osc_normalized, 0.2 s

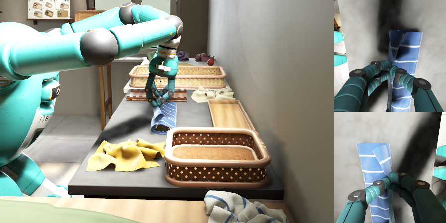R 526 -87 85, -18 0 -98, -98 0 18, 0, tips 0 -8 146, 12 5 147, -12 5 147. L 526 59 83, -19 0 -98, 98 -1 -19, 0, tips 0 7 147, 12 -8 148, -12 -6 147. Base. Camera 609 -1269 391, -4 96 -27, 100 4 0

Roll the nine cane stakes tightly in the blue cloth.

[0.027, -0.002, 0.012, 0.001, 0.015, 0.001, 1.00, 0.000, 0.000, 0.000, 0.000, 0.000, 0.000, 0.000, 0.000, 0.000, 0.029, -0.001, 0.012, -0.001, 0.014, 0.000, 0.99, 0.000, 0.000, 0.000, 0.000, 0.000, 0.000, 0.000, 0.000, 0.000, 0.000, 0.000, 0.000]
